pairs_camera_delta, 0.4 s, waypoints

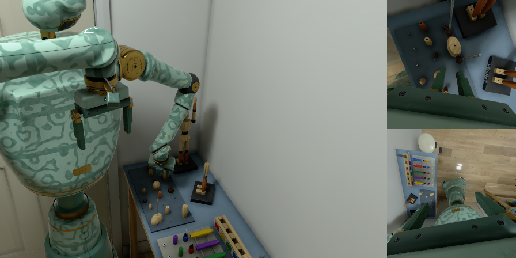R -208 15 792, -7 85 52, -74 30 -60, 110. L -138 207 1548, 0 60 80, 98 15 -12, 28. Base. Camera 1080, 7 -85 -51

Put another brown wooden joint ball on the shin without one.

R: position x=+0 y=+0 z=+0 | L: position x=-53 y=+4 z=+61 rotation rx=-0.1 ry=-0.2 rz=+0.1 | base forward=+0 left=+0 turn_left=+0.0
